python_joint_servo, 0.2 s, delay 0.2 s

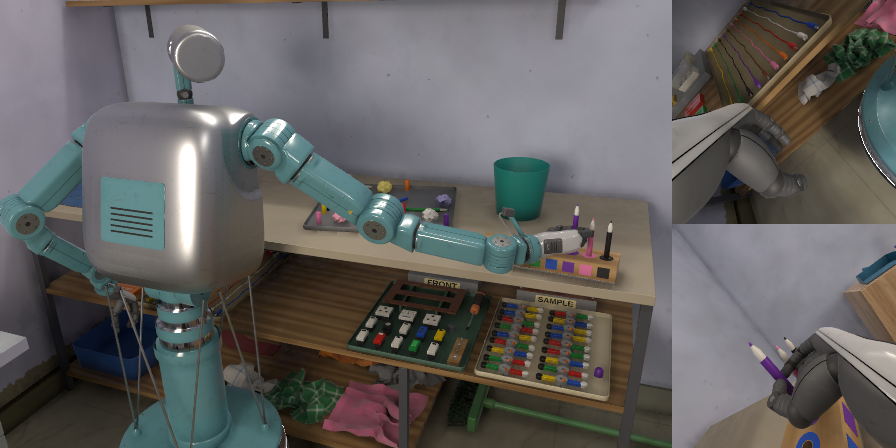R joints 31 47 91 36 81 -38 -20, 337 -906 863, 96 -26 -8, -25 -96 14, 0, tips 19 35 106, 19 55 108, 6 45 63. L joints -44 24 -2 104 5 -22 20, 111 323 478, -26 0 -97, -97 0 26, 46, tips 15 -16 124, 21 -77 125, 4 -77 125. Torso joints 185. Base. Camera -1123 -945 1456, 84 38 -38, 40 -92 -4
right.servo_j([0.544, 0.829, 1.590, 0.635, 1.419, -0.655, -0.353])
right.gripper.move(0.000)
right.move_thumb(0.019, 0.035, 0.106)
right.move_index(0.019, 0.055, 0.108)
right.move_middle(0.006, 0.045, 0.063)
left.servo_j([-0.773, 0.427, -0.038, 1.813, 0.089, -0.393, 0.343])
left.gripper.move(0.046)
left.move_thumb(0.015, -0.016, 0.124)
left.move_index(0.021, -0.077, 0.125)
left.move_middle(0.004, -0.077, 0.125)
torso.move(0.185)
base.move(0.000, 0.000, 0.000)

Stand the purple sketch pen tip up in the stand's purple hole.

right.servo_j([0.554, 0.867, 1.649, 0.503, 1.482, -0.672, -0.509])
right.move_thumb(0.018, 0.041, 0.103)
right.move_index(0.020, 0.048, 0.103)
left.move_index(0.021, -0.078, 0.125)
